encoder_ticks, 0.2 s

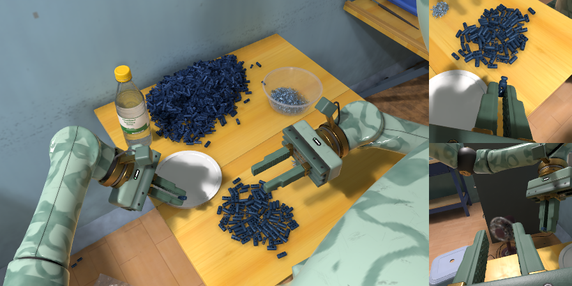R joints 38 36 -42 114 -85 52 -87, 456 -2 173, 0 99 -11, 100 0 3, 30. L joints 65 33 -47 80 130 -108 104, 548 130 85, -33 -64 -69, -67 67 -31, 8. Torso joints 89. Camera 144 253 728, 58 -30 -76, -47 -88 -2
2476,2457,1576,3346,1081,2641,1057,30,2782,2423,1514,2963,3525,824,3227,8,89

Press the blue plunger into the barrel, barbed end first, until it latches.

2476,2456,1576,3346,1081,2641,1056,30,2823,2391,1482,2951,3453,798,3210,0,89
